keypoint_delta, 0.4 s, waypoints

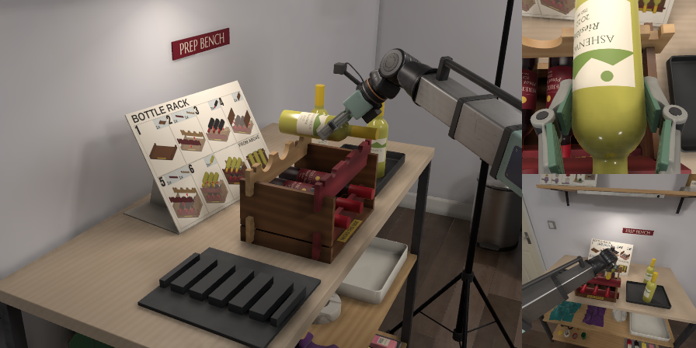R 162 427 1317, -62 71 33, 47 0 88, 59. Camera 642, 0 38 93, 100 0 0

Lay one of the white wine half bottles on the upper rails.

R502531498505498509495498491
